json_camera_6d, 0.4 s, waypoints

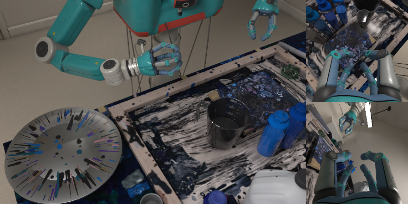R 78 -143 949, 97 -23 -12, -4 36 -93, 33, tips 0 -26 121, 20 0 120, 0 20 120, -20 0 120. L 355 -217 1015, -19 97 15, -83 -8 -54, 33, tips 0 26 121, 20 0 120, 0 -21 120, -21 0 120. Camera 799, 0 -69 -73
{"right": {"position": [0.078, -0.143, 0.949], "rotation": [-0.255, -0.907, -0.335, -0.038, 0.355, -0.934], "gripper": 0.033, "thumb": [0.000, -0.026, 0.121], "index": [0.020, 0.000, 0.120], "middle": [0.000, 0.020, 0.120], "ring": [-0.020, 0.000, 0.120]}, "left": {"position": [0.355, -0.217, 1.015], "rotation": [0.516, 0.234, -0.824, -0.835, -0.080, -0.545], "gripper": 0.033, "thumb": [0.000, 0.026, 0.121], "index": [0.020, 0.000, 0.120], "middle": [0.000, -0.021, 0.120], "ring": [-0.021, 0.000, 0.120]}}

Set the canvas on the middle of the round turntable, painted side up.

{"right": {"position": [0.126, -0.112, 0.974], "rotation": [-0.167, -0.587, -0.792, -0.273, 0.799, -0.535], "gripper": 0.048, "thumb": [0.000, -0.030, 0.123], "index": [0.031, 0.000, 0.123], "middle": [0.000, 0.031, 0.123], "ring": [-0.031, 0.000, 0.123]}, "left": {"position": [0.386, -0.199, 1.063], "rotation": [0.547, 0.098, -0.831, -0.802, -0.224, -0.554], "gripper": 0.047, "thumb": [0.000, 0.031, 0.123], "index": [0.030, 0.000, 0.123], "middle": [0.000, -0.030, 0.123], "ring": [-0.030, 0.000, 0.123]}}
